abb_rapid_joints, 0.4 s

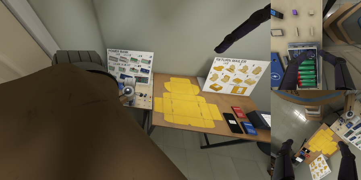R joints 161 -20 -132 57 14 95 156, 278 57 600, 0 0 -100, 0 100 0, 126, tips 0 -74 146, 0 74 147. L joints -16 7 10 114 47 -103 -2, 208 403 34, 0 -1 -100, -62 -78 1, 15, tips 0 16 146, 0 -15 146. Torso joints 674. Base. Head 60 52. Camera 50 67 684, 30 53 -79, 87 -50 0
T_ROB_R: MoveAbsJ [161.3,-20.0,-131.8,57.5,14.5,95.4,155.7], vmax, fine, tool0;
T_ROB_R: g_MoveTo 126.1;
T_ROB_R: Set_thumb [0.0,-74.4,146.1];
T_ROB_R: Set_index [0.0,73.7,146.7];
T_ROB_L: MoveAbsJ [-15.9,7.1,9.9,113.9,46.6,-103.4,-2.1], vmax, fine, tool0;
T_ROB_L: g_MoveTo 14.7;
T_ROB_L: Set_thumb [0.0,16.0,146.0];
T_ROB_L: Set_index [0.0,-15.4,146.3];
Set_torso [674.3];
Set_base [0.0,0.0,0.0];
Set_head [60.0,52.5];

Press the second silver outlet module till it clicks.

T_ROB_R: MoveAbsJ [161.1,-20.2,-131.8,57.0,14.4,95.6,155.7], vmax, fine, tool0;
T_ROB_R: Set_index [0.0,73.6,146.8];
T_ROB_L: MoveAbsJ [-14.9,4.3,11.8,110.7,46.9,-100.0,-5.3], vmax, fine, tool0;
T_ROB_L: g_MoveTo 15.7;
T_ROB_L: Set_thumb [0.0,15.2,146.0];
T_ROB_L: Set_index [0.0,-15.6,146.4];
Set_base [-0.1,-0.1,0.0];
